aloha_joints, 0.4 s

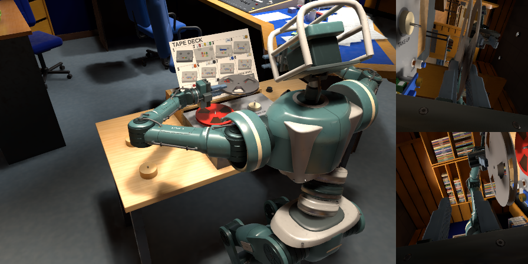R joints 70 63 -61 95 -15 62 14, 469 -166 300, 1 100 -1, -1 0 -100, 32. L joints 84 51 -94 99 5 42 -13, 469 39 218, 0 -100 1, 0 1 100, 12. Torso joints 270. Base. Camera -542 630 838, 74 -34 -59, -43 -90 -2
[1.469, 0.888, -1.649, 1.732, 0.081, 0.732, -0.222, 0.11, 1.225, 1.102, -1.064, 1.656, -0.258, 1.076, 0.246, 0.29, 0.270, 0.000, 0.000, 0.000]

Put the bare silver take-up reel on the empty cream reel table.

[1.467, 0.890, -1.647, 1.733, 0.083, 0.732, -0.225, 0.00, 1.226, 1.103, -1.064, 1.658, -0.259, 1.074, 0.246, 0.29, 0.270, 0.002, -0.044, 0.000]
